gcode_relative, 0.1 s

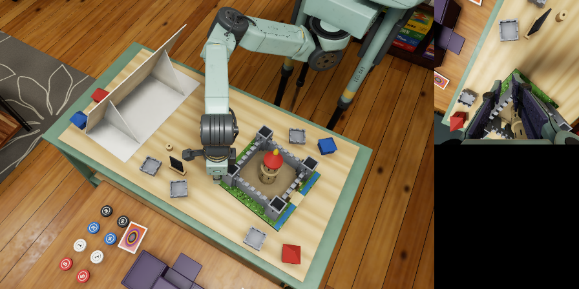R 784 -12 151, 0 -1 -100, -79 -62 0, 20. Base. Camera 1064 208 985, -38 -29 -88, -61 79 0

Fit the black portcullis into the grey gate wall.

G91 G1 X2.0 Y-20.6 Z0.1 A0.1 B0.0 C-4.3 S20.2
